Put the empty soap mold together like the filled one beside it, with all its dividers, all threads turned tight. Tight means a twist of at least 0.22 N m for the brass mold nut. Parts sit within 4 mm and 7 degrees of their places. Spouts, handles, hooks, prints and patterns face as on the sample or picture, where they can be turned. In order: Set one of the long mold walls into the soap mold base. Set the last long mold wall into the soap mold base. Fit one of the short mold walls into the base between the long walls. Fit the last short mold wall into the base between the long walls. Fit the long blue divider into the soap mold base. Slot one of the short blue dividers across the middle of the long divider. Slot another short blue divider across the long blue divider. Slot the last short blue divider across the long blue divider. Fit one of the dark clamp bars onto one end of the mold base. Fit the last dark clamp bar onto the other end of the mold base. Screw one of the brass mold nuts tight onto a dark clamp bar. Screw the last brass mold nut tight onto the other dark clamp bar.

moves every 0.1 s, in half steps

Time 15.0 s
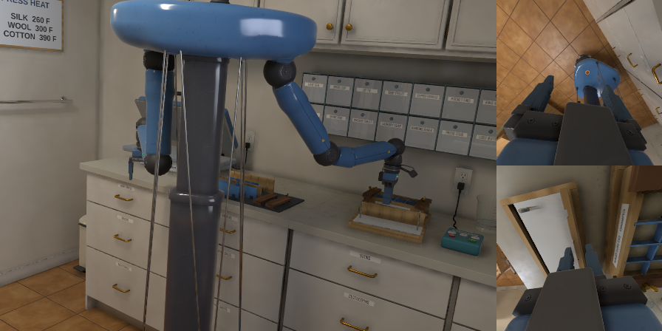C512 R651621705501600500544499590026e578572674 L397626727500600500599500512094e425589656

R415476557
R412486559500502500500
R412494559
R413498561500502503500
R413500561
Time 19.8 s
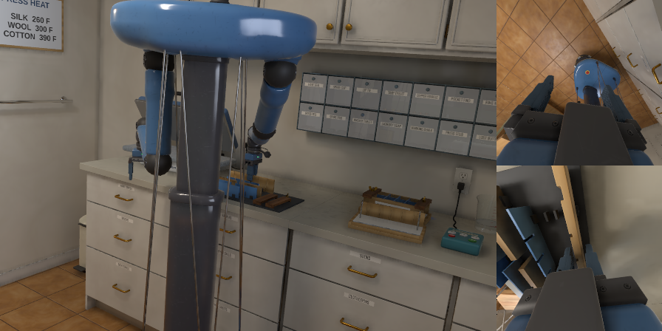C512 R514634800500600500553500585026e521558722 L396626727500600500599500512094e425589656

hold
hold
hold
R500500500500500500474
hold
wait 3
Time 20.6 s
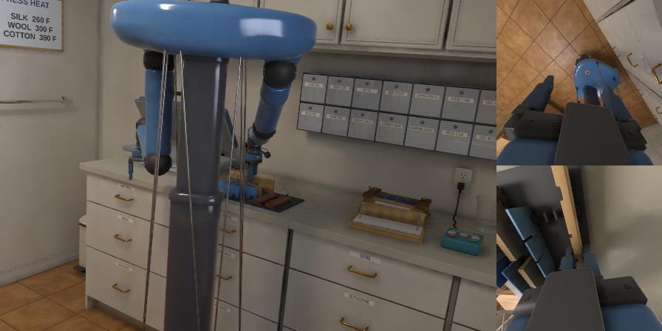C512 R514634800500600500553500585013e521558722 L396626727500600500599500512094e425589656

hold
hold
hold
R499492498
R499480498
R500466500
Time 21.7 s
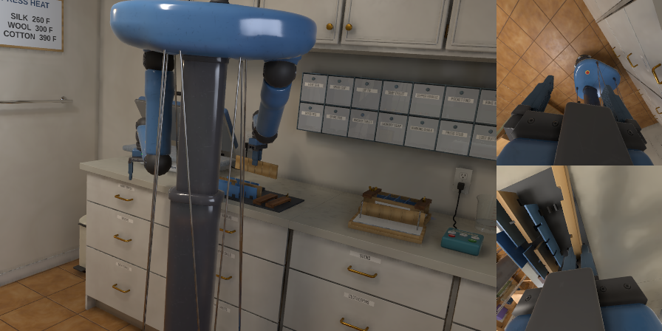C512 R520613798500600501566500575012e523562719 L396626727500600500599500512094e425589656

R567448480498536501500
R577462478500536500500
R583476476499536498500
R585486475499536498500
R585492475500536500500
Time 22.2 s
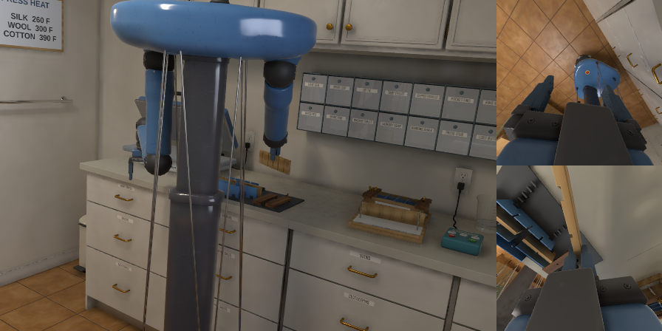C512 R542605792500600500588500548012e532565715 L397626727500600500599500512094e425589656

R587496474500536500500
R585498472500538500500
R584498470500538500500
R584498466502536499500
R582500464502536499500
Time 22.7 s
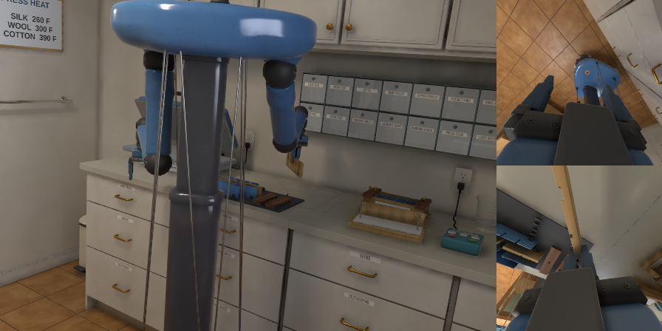C512 R566604784500600501599500515012e543568710 L397626727500600500599500512094e425589656

R580500461503536498500
R580498457503536498500
R577498453504536499500
R574498453506536498500
R572500450505536497500
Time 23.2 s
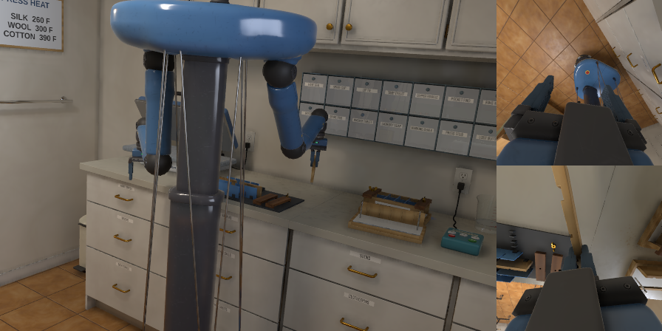C512 R587604771502600505598499479012e551572702 L397626727500600500599500512094e425589656

R572498445505536497500
R569498442504536499500
R565498440504536499500
R563500437503536498500
R559500434505536497500
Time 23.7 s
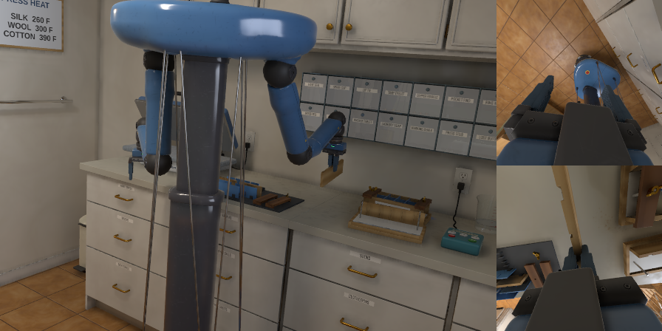C512 R606604755506599508585499447012e556576692 L397626727500600500599500512094e425589656

R557498431505536497500
R555498428504536499500
R551500426504536499500
R549498424503536498500
R546498422502536499500
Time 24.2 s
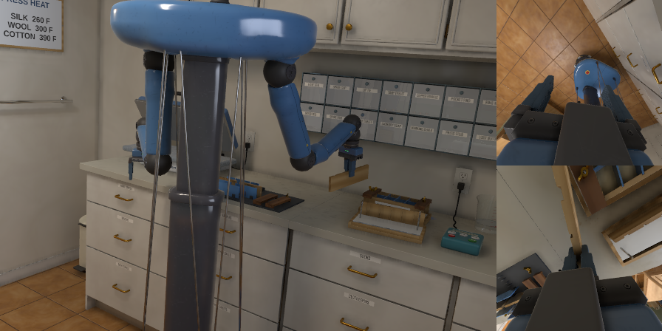C512 R619604736511599510564501423012e559579682 L397626727500600500599500512094e425589656

R542498420503536500500
R540500418503536500500
R538500418502536499500
R537498416502536499500
R534498416503536500500
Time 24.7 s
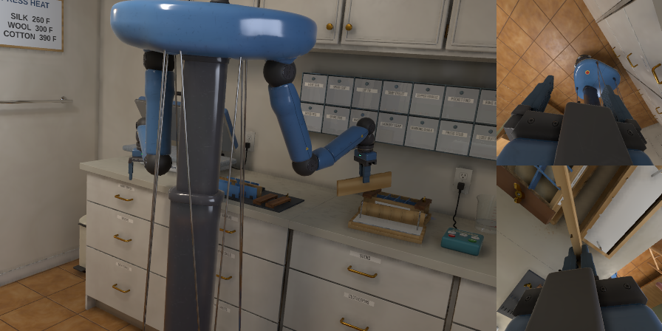C512 R630604714514599508534503406012e560582672 L397626727500600500599500512094e425589656

R534500416501536502500
R535500414500536500500
R534504416500536500500
R532510417501536502500
R533518418501538502500
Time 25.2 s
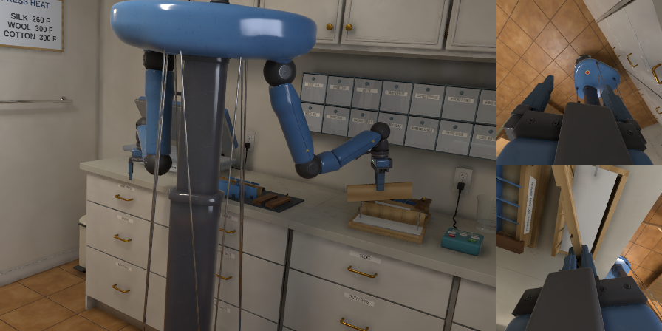C512 R640606688515599505496505400012e562582665 L397626727500600500599500512094e425589656

R533526421502538503500
R525538431500534507500
R518552446500532510500
R510558466499530513500
R501560484499526516500
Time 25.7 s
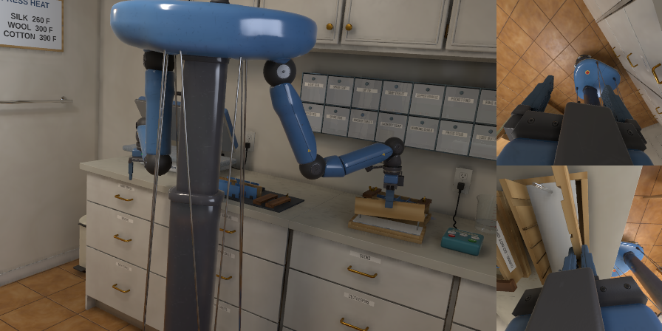C512 R646619673506600501464504407012e565581659 L397626727500600500599500512094e425589656

R497550495498520514500
R497534500499512508500
R498518501498506504500
hold
hold
hold
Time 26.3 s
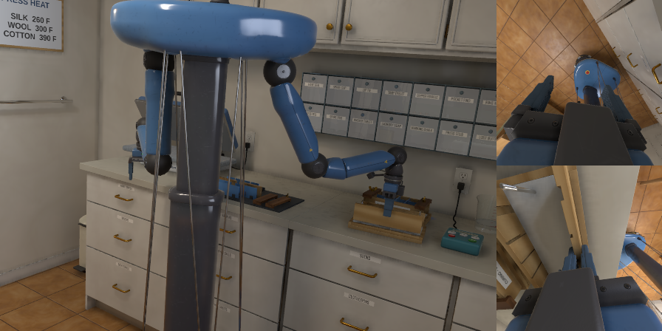C512 R645626673500600499456500410012e567580660 L396626727500600500599500512094e425589656

hold
R500504500
R500510500
R499514498
R499516498
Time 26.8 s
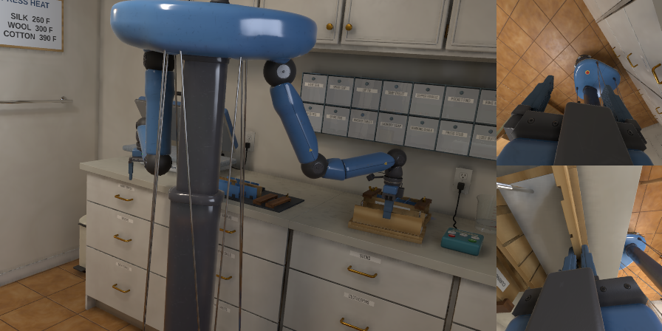C512 R645629673500600499456499410012e567581660 L397626727500600500599500512094e425589656

R500514500
R498510501
R500510500
R502506499
hold
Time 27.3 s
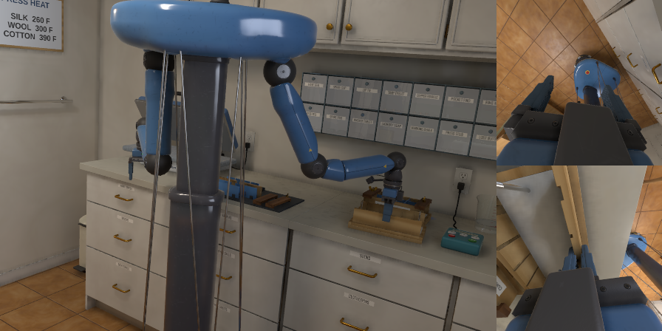C512 R645632673500600500457500410012e567581660 L397626727500600500599500512094e425589656

R500500500
hold
hold
R500500500500500500512
hold
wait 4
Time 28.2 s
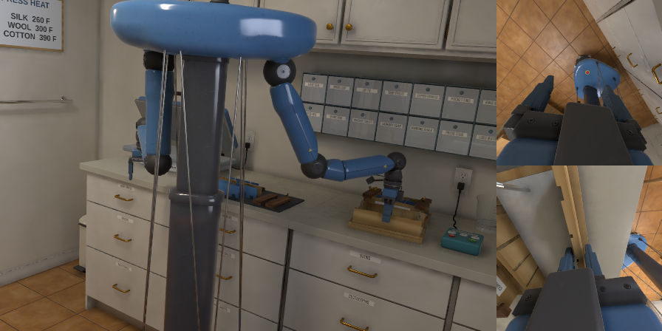C512 R645632673500600500457500410024e567581660 L396626727500600500599500512094e425589656

R500492500
R500480500
R493466505
R481456511500502500500
R462458526500502497500
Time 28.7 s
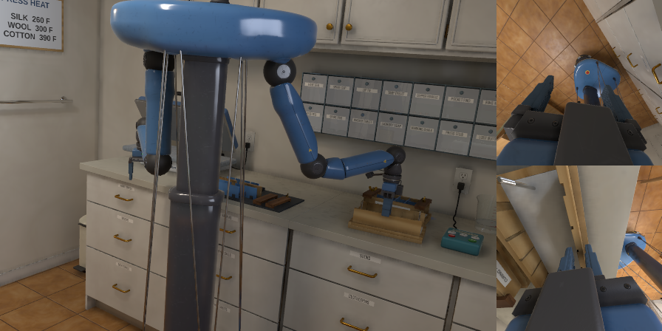C512 R644626674500600500456500410024e566581660 L397626727500600500599500512094e425589656

R439468542500502497500
R421480555500502497500
R413490561502502496500
R411498565504502495500
R411502565503502498500
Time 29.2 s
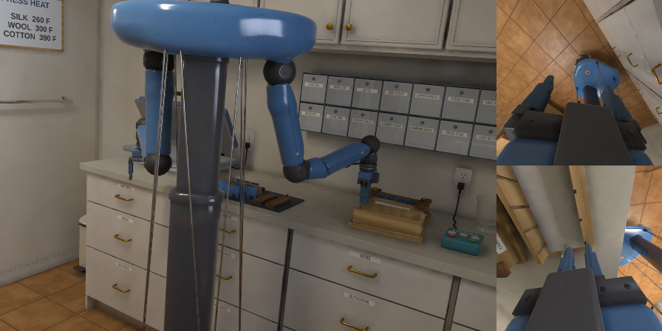C512 R623620689505600501454503411024e549587661 L396626727500600500599500512094e425589656

R411502562503502500500
R411500562503502500500
R411500565504502499500
R411502565
R410502563504502502500
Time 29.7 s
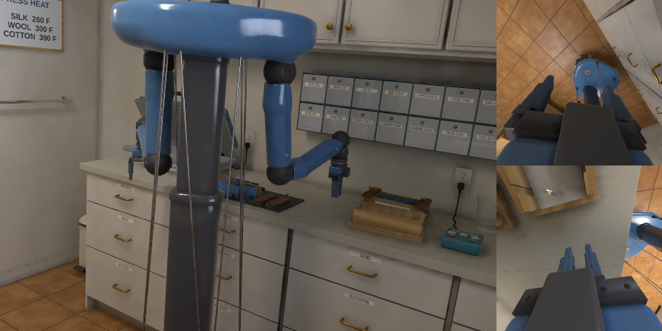C512 R601620705506600503453506412024e535590659 L397626727500600500599500512094e425589656

R410500563
R411500565502502503500
R411500565502502503500
R411502565502502503500
R411502565502502503500
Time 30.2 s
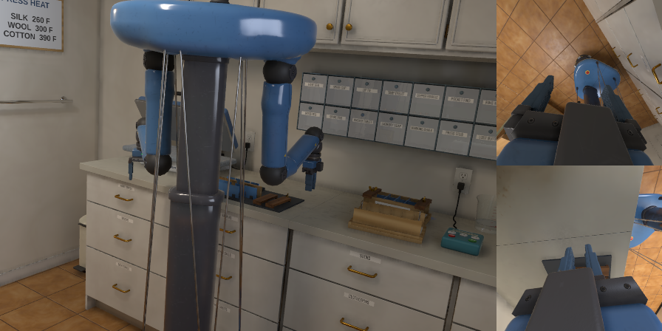C512 R576620722505600505451507413024e530590658 L396626727500600500599500512094e425589656

R411502565502502503500
R411502565501502504500
R411504565501502504500
R409506566501502504500
R409506566501502504500
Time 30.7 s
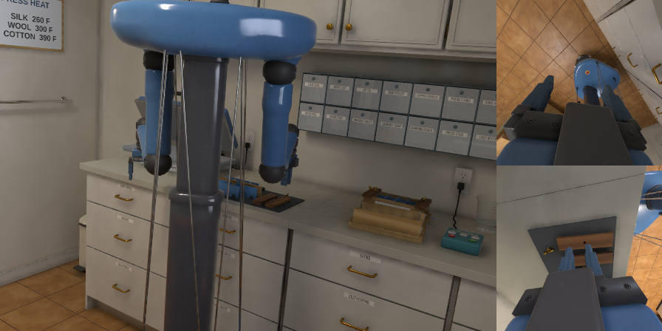C512 R548621741502600505449505414024e530589665 L396626727500600500599500512094e425589656

R410506563498502504500
R411508562495502503500
R416512561494502502500
R426516554
R438518543497502502500
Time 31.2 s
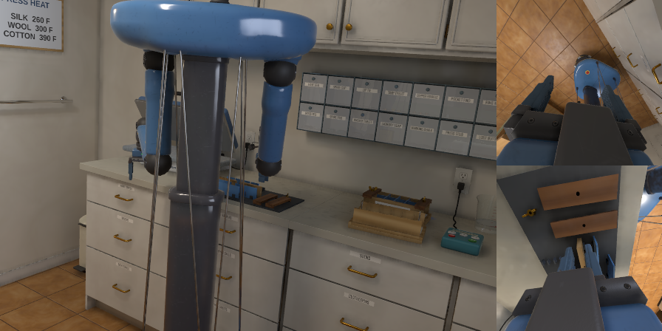C512 R525624757501600501448501415024e526586679 L396626727500600500599500512094e425589656

R457518530
R475518517
R489514508
hold
hold
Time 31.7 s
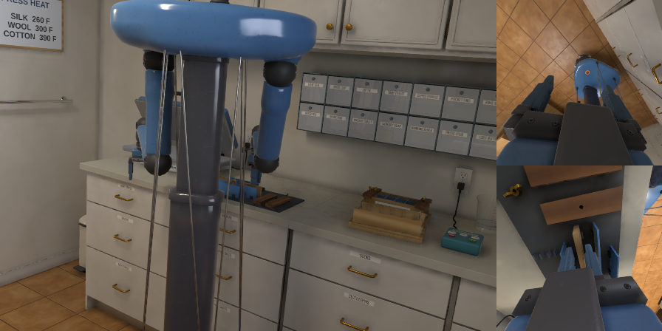C512 R518628762500600500447500415024e524585684 L396626727500600500599500512094e425589656

hold
R501512502
R501526502
R500532500
R500530500
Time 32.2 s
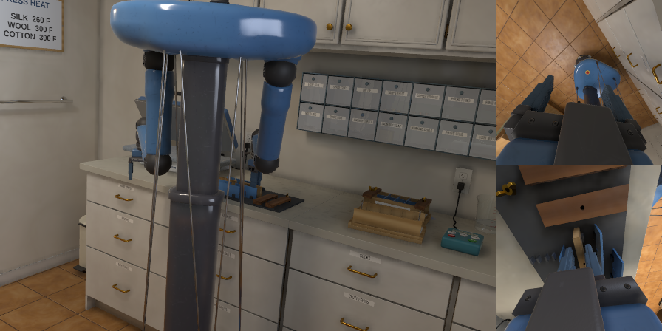C512 R519633762500600500447500415024e524585683 L396626727500600500599500512094e425589656

R500524500
R500518497
hold
R500502500
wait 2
R500498500500500500476
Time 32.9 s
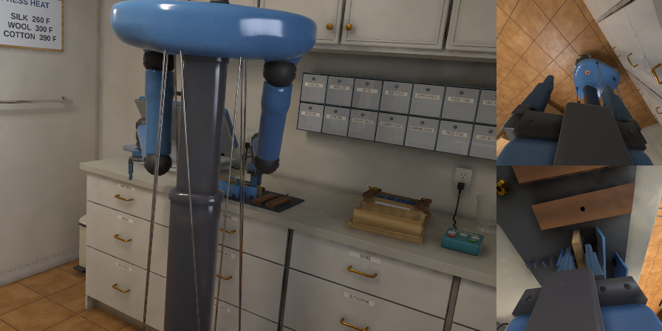C512 R519637762500600500447500415024e525585682 L396626727500600500599500512094e425589656

hold
hold
hold
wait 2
R500498500
R500488500
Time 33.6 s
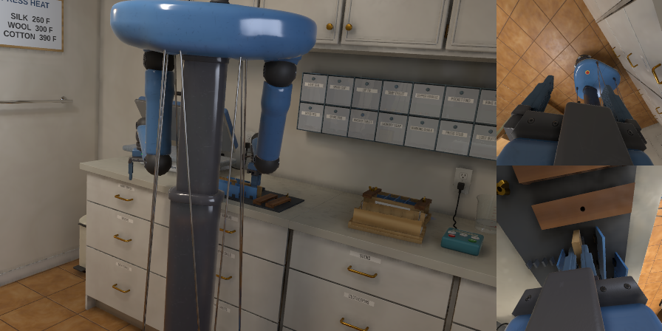C512 R519636762500600500447500415011e525585682 L396626727500600500599500512094e425589656

R500474500
R502460499
R506448498500502500500
R524440493506510501500
R547436487512518499500
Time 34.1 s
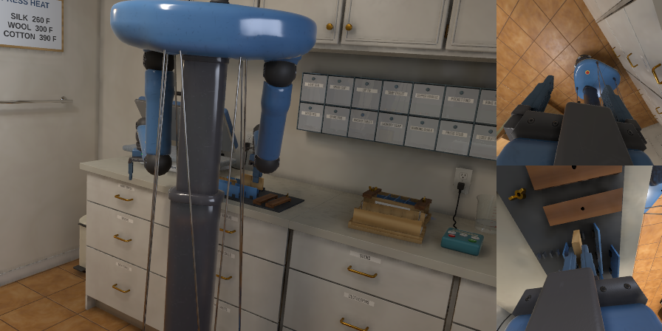C512 R521625761500600502444502417011e525585682 L396626727500600500599500512094e425589656

R573446479512522499500
R590462471509524499500
R600476469504524499500
R602488468502524499500
R602494468502524499500
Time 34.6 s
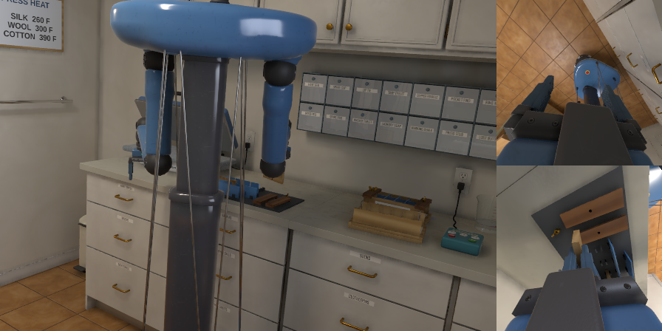C512 R545615754501600510427508432011e531587676 L397626727500600500599500512094e425589656

R601498466500524497500
R601500463499524498500
R601500463499526498500
R602500461499526498500
R601500459499524498500
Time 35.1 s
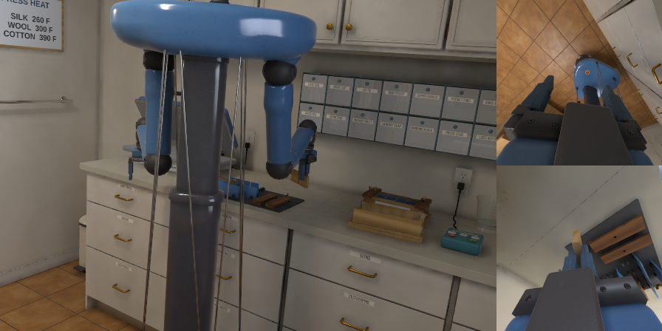C512 R573615744504600509413508451011e537587673 L396626727500600500599500512094e425589656

R598500456499524498500
R596500455499524498500
R596500453497524500500
R595500451497524500500
R594500449498524501500
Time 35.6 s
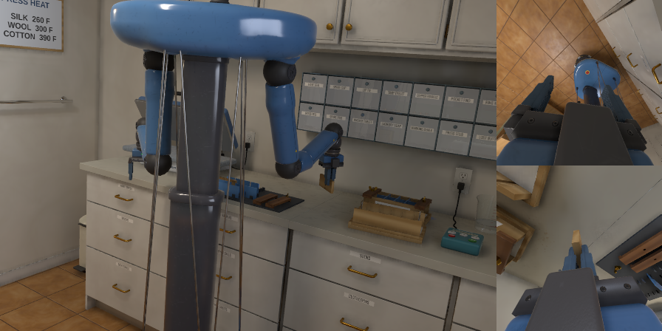C512 R600615731506600506404507472011e546586673 L396626727500600500599500512094e425589656

R593500448498524501500
R589500443497524502500
R587498439497526502500
R586498438497526502500
R584498434495524503500
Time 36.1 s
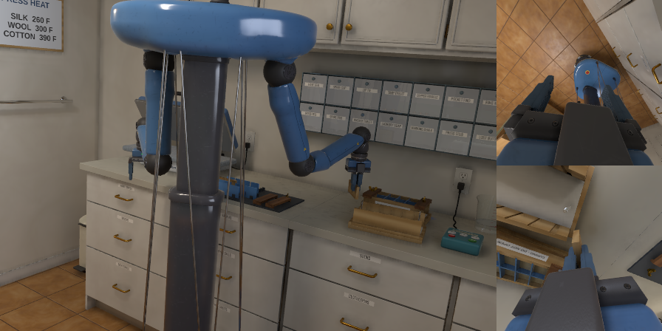C512 R625615715504600503400504496011e559582673 L397626727500600500599500512094e425589656

R581498431496524505500
R579500428498524504500
R576500427497524502500
R575498426498524501500
R574498424500524500500
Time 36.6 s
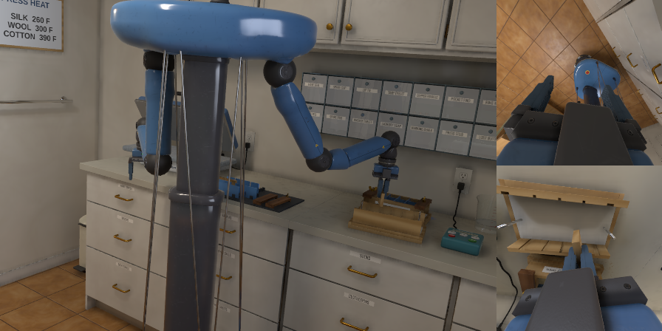C512 R645615697500600500401500517011e574576669 L397626727500600500599500512094e425589656

R572500425500524500500
R571500426499524498500
R567498431499522498500
R558500443500518500500
R544502455500514500500
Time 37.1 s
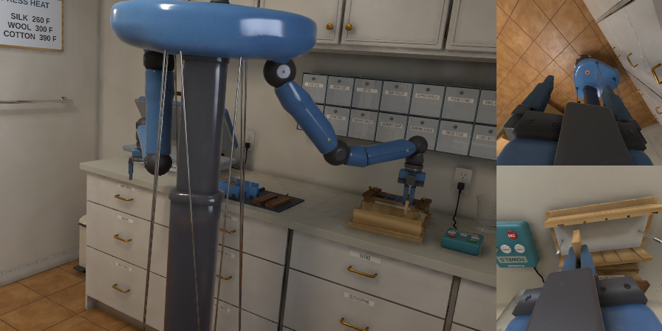C512 R666615676499600500408499539011e588566663 L397626727500600500599500512094e425589656

R530502469499508498500
R518500480499504498500
R509500491
hold
hold
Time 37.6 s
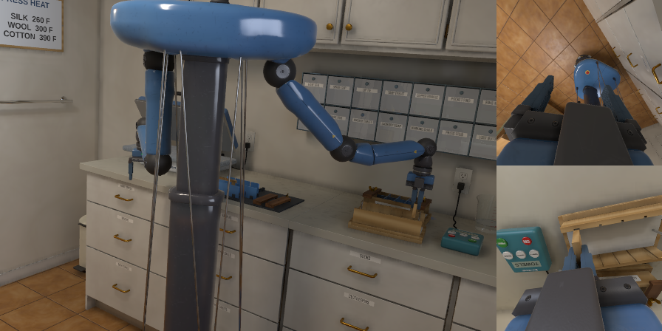C512 R670616671500600500410500543011e591563661 L396626727500600500599500512094e425589656

hold
R500504500
R500510500
R500510500
R498510501
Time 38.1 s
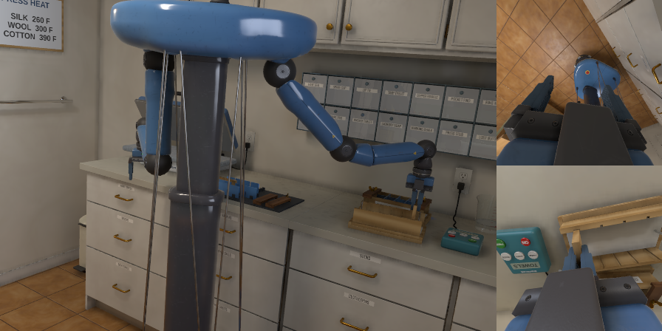C512 R670618671500600500410500543011e591563661 L397626727500600500599500512094e425589656

R500510500
R500510500
hold
hold
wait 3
R497498500
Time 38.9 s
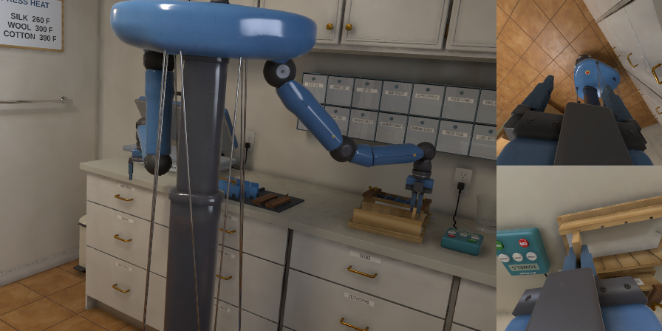C512 R670620671500600500410500543011e591563661 L397626727500600500599500512094e425589656

hold
R499500498
hold
hold
R500514500
R500530500
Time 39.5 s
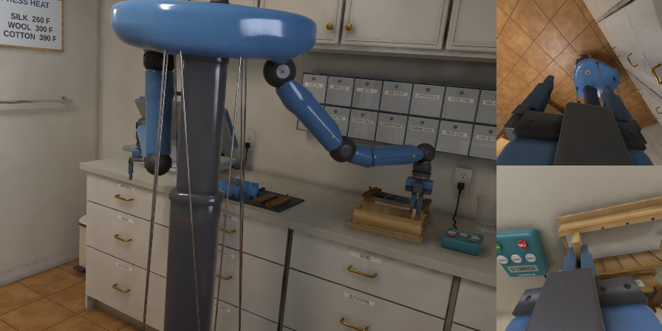C512 R670622671500600500410500543011e591563661 L396626727500600500599500512094e425589656

R500536500
R500534500
R500530500
R500526500
R500518500
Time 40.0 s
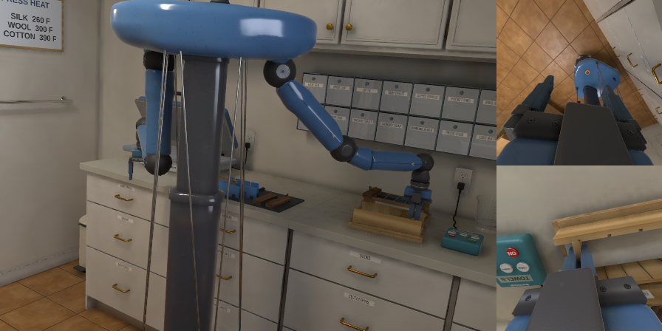C512 R670630671500600500410500543011e591563661 L397626727500600500599500512094e425589656

R499512498
hold
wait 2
R500502500500500500513
hold
hold
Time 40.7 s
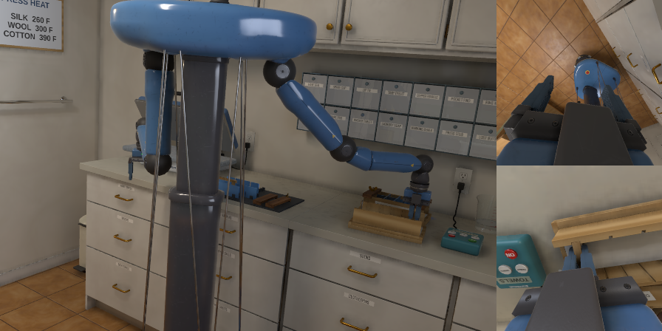C512 R670632671500600500410500543011e591563661 L396626727500600500599500512094e425589656

hold
R500500500
hold
R500492500
R498480501500498500500
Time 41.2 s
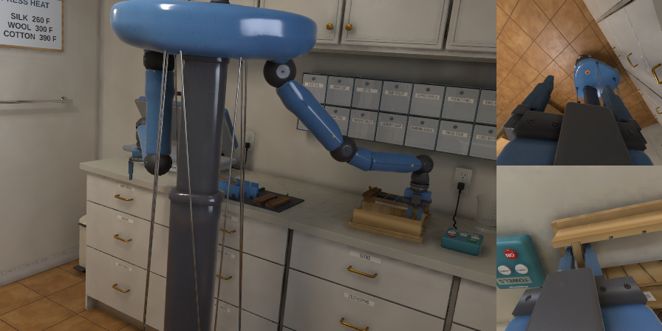C512 R670631671500600500410500543024e591563661 L397626727500600500599500512094e425589656

R492464503500494500500
R484452509500492500500
R466450521500488500500
R440456537500482500500
R419468549500480500500
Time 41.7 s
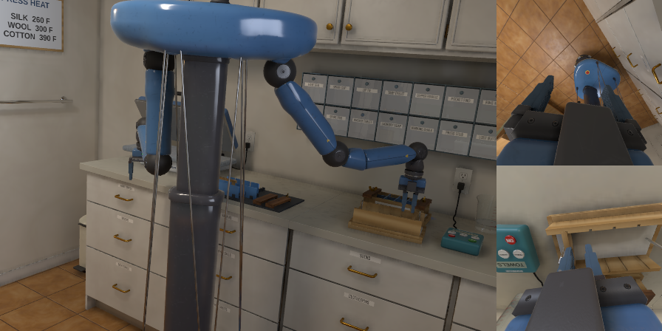C512 R663620675501600500406501534024e584570662 L397626727500600500599500512094e425589656

R410480556500480500500
R408490557500480497500
R408496557502480496500
R405500556502478496500
R406500558502478496500
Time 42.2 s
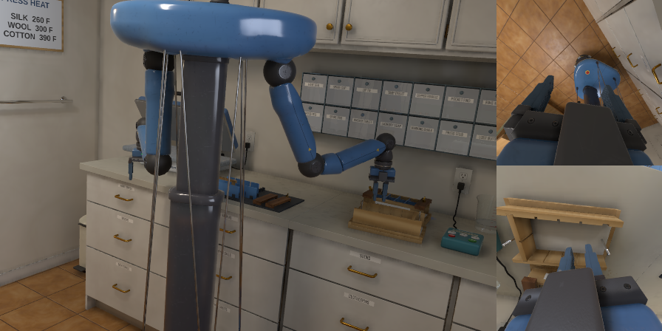C512 R640617689504600501402504517024e563582665 L396626727500600500599500512094e425589656

R406500558504480495500
R408500557504480495500
R408502557502478496500
R406502558502478499500
R406500558503480500500
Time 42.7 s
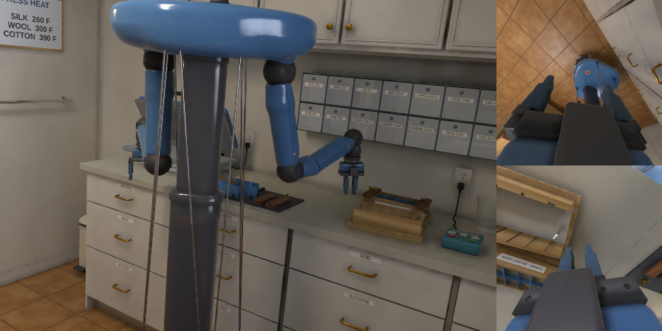C512 R612617706508600504401509495024e544588664 L396626727500600500599500512094e425589656

R408500557503480500500
R408502557503480500500
R406502558501480502500
R406500558501480502500
R406500558501478502500
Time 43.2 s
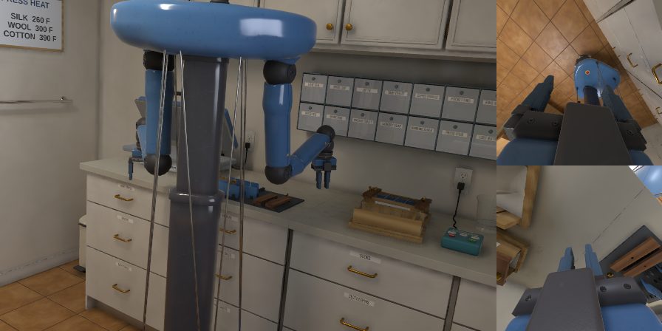C512 R586617722508599507403509476024e534590662 L396626727500600500599500512094e425589656

R406500558502478503500
R407500560502480503500
R406500558501480502500
R406500558501480502500
R407500560502480503500
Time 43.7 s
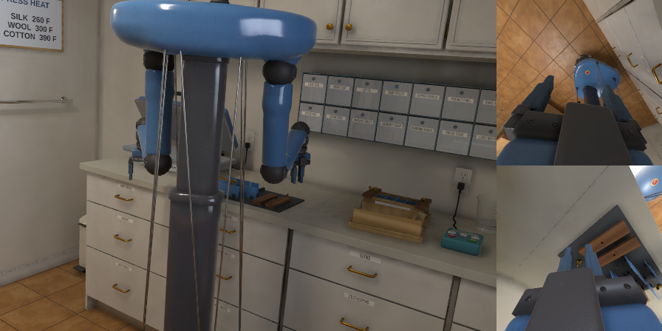C512 R560617738505599509410508457024e531590664 L396626727500600500599500512094e425589656

R406500561501478504500
R405502559500478503500
R406502558500480503500
R406502558500480503500
R405502559497480502500
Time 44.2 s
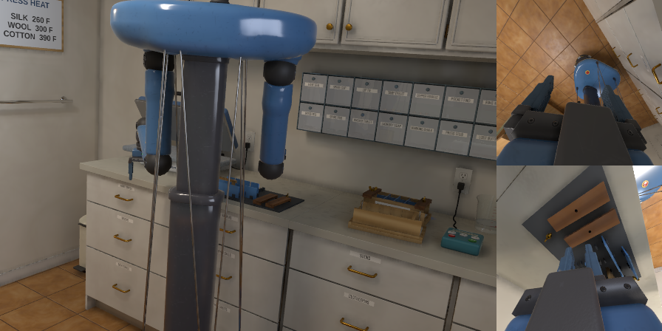C512 R534617753501600509420506440024e528588674 L396626727500600500599500512094e425589656

R405504556496480501500
R405506556494478502500
R407508555494478502500
R408510557493480500500
R410514556494480499500
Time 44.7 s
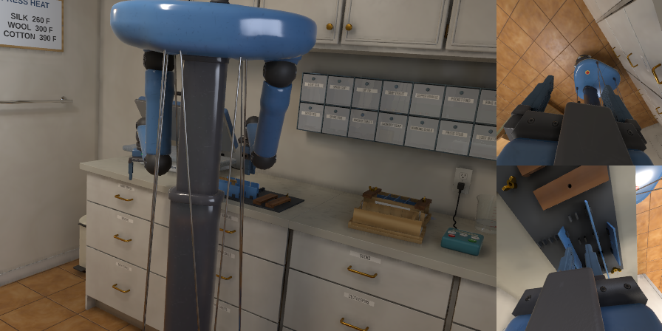C512 R511619767500600503433502426024e520582691 L396626727500600500599500512094e425589656

R415516552496480501500
R424522545498482501500
R440526537500486500500
R461526525500490500500
R479522512501494502500
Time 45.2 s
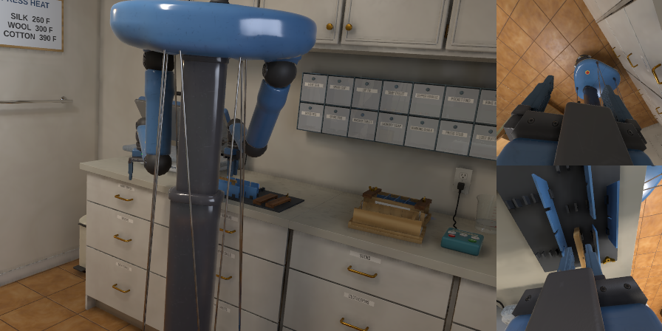C512 R490625779501600500445500416024e512573703 L396626727500600500599500512094e425589656

R492516506
hold
R500500500
hold
hold
